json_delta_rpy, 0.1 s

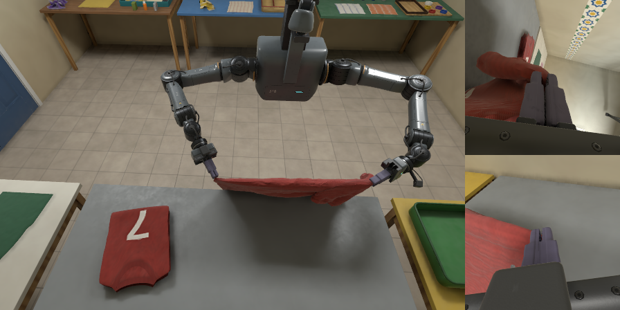R 608 -320 1109, 80 50 -34, 53 -85 0, 2. L 606 298 1108, 47 -86 -21, 10 -18 98, 6. Base. Camera 1201 -210 1937, -64 -4 -76, -6 100 0

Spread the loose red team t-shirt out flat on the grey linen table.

{"right": {"position": {"x": 19.4, "y": 0.7, "z": -0.2}, "rotation": {"roll": -0.2, "pitch": 0.1, "yaw": -2.1}}, "left": {"position": {"x": 19.5, "y": 0.6, "z": -0.5}, "rotation": {"roll": 0.0, "pitch": 0.0, "yaw": 1.5}, "grip": 0.00}}
